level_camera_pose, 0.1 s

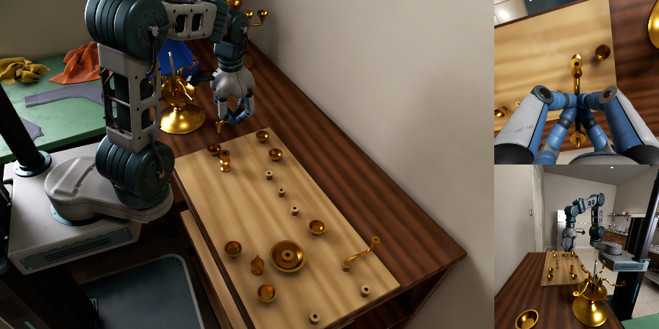R -37 647 795, 3 100 1, 54 -2 84, 2, tips 0 -10 154, 10 0 154, 0 10 154, -9 0 155. Base. Camera 853, -1 72 69, 100 1 0
R491662449503600501554498584002t500500500i500500500m500500500r500500500 B500500500

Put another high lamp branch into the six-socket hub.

R485658461503600501556497583000t500523484i463500468m500464469r538500467
